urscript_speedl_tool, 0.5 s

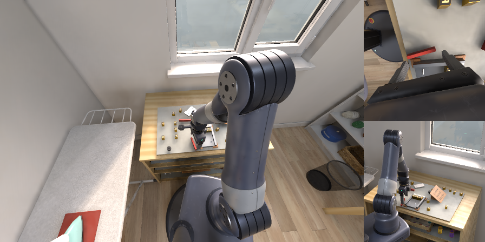R 80 672 337, 0 100 0, -29 0 96, 90. Base. Head 15 55. Camera 724, 0 82 57, 100 0 0

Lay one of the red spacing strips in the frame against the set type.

speedl(in_tool([0.007, -0.010, 0.028, 0.00, 0.00, 0.00]), a=5)
rq_move(87)
set_base([0.000, 0.000, 0.000])
set_head([0.00, 0.00])
